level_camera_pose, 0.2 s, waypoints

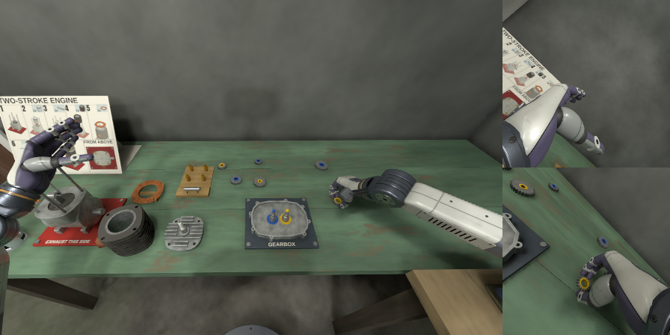R 308 538 384, -1 100 1, -16 -1 99, 30, tips 15 24 125, 24 69 126, 6 69 126, -10 40 66, -22 39 60. L -403 254 351, 78 -11 62, 62 31 -72, 96, tips 15 12 123, 21 -106 124, 4 -106 125, -13 -107 122, -28 -104 102. Base. Camera 553, 0 70 71, 100 0 0
R577635346499600501484499599030t500500500i500500500m500500500r500500500l500500500 L399563338578489562562531428096t500500500i500500500m500500500r500500500l500500500 B500500500

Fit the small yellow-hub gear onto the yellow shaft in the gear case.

R577635346500600502484498599014t501511497i499494499m500495498r500500498l501500498
